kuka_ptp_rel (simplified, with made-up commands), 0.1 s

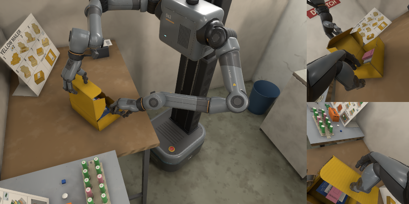R joints 80 53 -73 96 72 -73 56, 641 -92 1030, -24 -2 -97, 96 12 -24, 49, tips 17 14 124, 27 80 124, 6 80 124, -13 40 67. L joints 22 54 -57 116 15 -21 32, 527 37 875, 32 -30 -90, -57 70 -43, 41, tips 17 -18 123, 26 -77 125, 6 -75 124, -13 -40 66. Torso joints 674. Base. Camera 928 679 1743, -49 -49 -72, -75 66 5

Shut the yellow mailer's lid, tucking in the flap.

R: PTP_REL {A1 -1.20, A2 1.29, A3 -0.23, A4 2.63, A5 -1.26, A6 0.53, A7 1.47}
R: GRIP(48.1)
R: SET_thumb({thumb_x -0.4, thumb_y -3.4, thumb_z 0.5})
R: SET_index({index_x 0.0, index_y 1.6, index_z 0.0})
R: SET_middle({middle_x 0.0, middle_y 1.1, middle_z 0.0})
R: SET_ring({ring_x 0.0, ring_y -0.5, ring_z 1.2})
L: PTP_REL {A1 0.92, A2 0.54, A3 -0.81, A4 -0.25, A5 1.42, A6 0.80, A7 -0.23}
L: GRIP(40.6)
SET_torso({t1 0.9})
